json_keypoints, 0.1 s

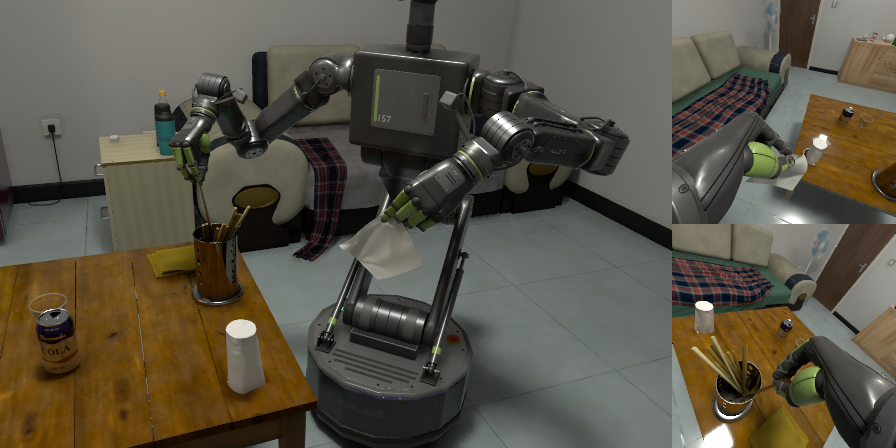R 411 -385 847, 14 22 -97, 98 -20 9, 0, tips 15 38 124, 24 51 126, 6 54 126, -10 43 56, -22 42 51. L 602 131 939, -11 -64 -76, -98 18 -1, 0, tips 16 -39 125, 18 -52 126, 6 -45 63, -10 -43 56, -22 -42 51. Camera 1427 360 1323, -84 -33 -43, -39 92 5
{"right": {"points": [394.9, -411.1, 963.2, 401.5, -383.3, 846.3, 421.0, -387.3, 848.2], "thumb": [15.0, 38.2, 123.8], "index": [23.7, 51.3, 125.6], "middle": [5.9, 53.6, 125.6], "ring": [-10.0, 42.9, 56.0], "little": [-22.0, 41.5, 50.6]}, "left": {"points": [615.0, 208.1, 1030.2, 592.4, 133.2, 938.6, 612.1, 129.7, 938.8], "thumb": [15.5, -39.2, 125.0], "index": [17.6, -51.8, 125.8], "middle": [6.4, -44.7, 62.9], "ring": [-9.9, -43.2, 55.9], "little": [-21.8, -41.6, 51.1]}}

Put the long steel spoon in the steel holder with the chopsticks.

{"right": {"points": [394.9, -411.0, 963.1, 401.0, -383.1, 846.0, 421.6, -387.3, 848.0], "thumb": [15.0, 36.2, 123.8], "index": [23.7, 53.3, 125.6], "middle": [5.9, 55.6, 125.7], "ring": [-10.1, 43.2, 56.0], "little": [-21.4, 41.7, 51.4]}, "left": {"points": [615.0, 208.3, 1030.1, 592.2, 133.5, 938.6, 612.3, 129.9, 938.8], "thumb": [16.0, -51.7, 121.0], "index": [18.5, -40.6, 122.1], "middle": [6.4, -44.7, 62.8], "ring": [-10.0, -43.4, 55.7], "little": [-21.2, -40.9, 51.4]}}
